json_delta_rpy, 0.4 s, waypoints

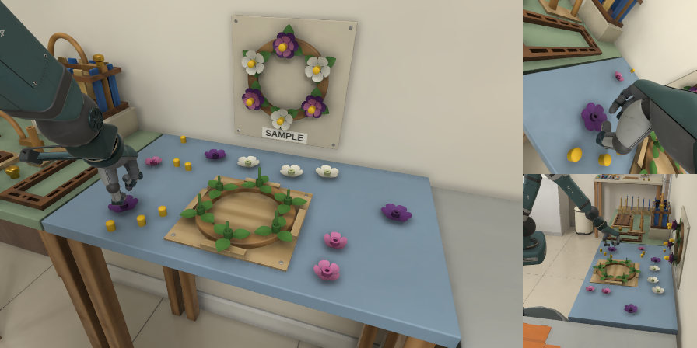R 527 -45 31, -1 -4 -100, 100 -7 -1, 9, tips 18 30 106, 18 64 107, 7 44 74. Base. Camera -1 -280 407, 85 -4 -52, -4 -100 2

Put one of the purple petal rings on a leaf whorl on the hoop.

{"arm": {"position": {"x": 5.8, "y": 13.1, "z": -6.1}, "rotation": {"roll": 0.2, "pitch": -0.5, "yaw": 1.5}, "thumb": {"thumb_x": -0.1, "thumb_y": 0.1, "thumb_z": -0.6}, "index": {"index_x": 0.0, "index_y": 0.0, "index_z": -0.1}, "middle": {"middle_x": 0.0, "middle_y": 0.2, "middle_z": -0.4}}, "base": {"forward": -0.1, "left": 0.0, "turn_left": 0.0}}
